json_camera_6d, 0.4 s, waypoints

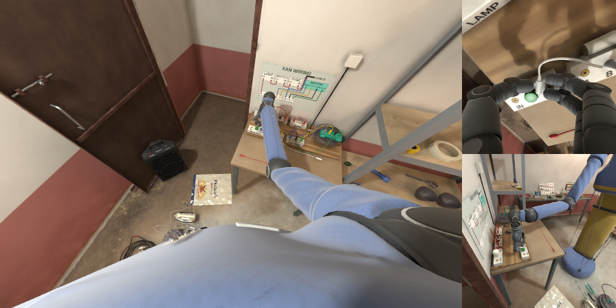R 231 -206 1199, -5 58 81, 65 64 -41, 17, tips 0 -20 159, 15 19 160, -15 19 160. Base. Camera 1734, 0 -53 -85
{"arm": {"position": [0.231, -0.206, 1.199], "rotation": [0.758, -0.508, 0.409, 0.651, 0.636, -0.415], "gripper": 0.017, "thumb": [0.000, -0.020, 0.159], "index": [0.015, 0.019, 0.160], "middle": [-0.015, 0.019, 0.160]}, "base": [0.000, 0.000, 0.000]}

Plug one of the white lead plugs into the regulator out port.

{"arm": {"position": [0.231, -0.206, 1.199], "rotation": [0.758, -0.509, 0.408, 0.650, 0.637, -0.414], "gripper": 0.007, "thumb": [0.000, -0.016, 0.159], "index": [0.015, 0.014, 0.160], "middle": [-0.015, 0.014, 0.160]}, "base": [0.000, 0.000, 0.000]}
